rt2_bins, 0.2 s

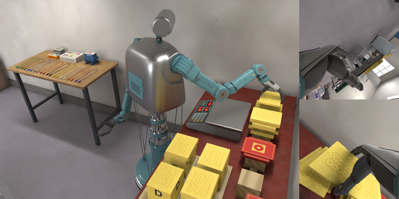R 557 -502 1006, 0 -2 -100, 48 -88 1, 96, tips 15 -22 117, 21 113 120, 4 113 121. L -379 236 740, -92 2 39, 39 1 92, 96, tips 15 12 123, 21 -106 124, 4 -106 125. Base. Camera -810 -1246 1933, 43 72 -54, 83 -55 -7

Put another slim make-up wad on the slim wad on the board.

0 96 112 140 128 128 128 0 128 128 128 128 128 128 128 128 128 128 128 128 128 128 128 0 128 128 128 128 128 128 128 128 128 128 128 128
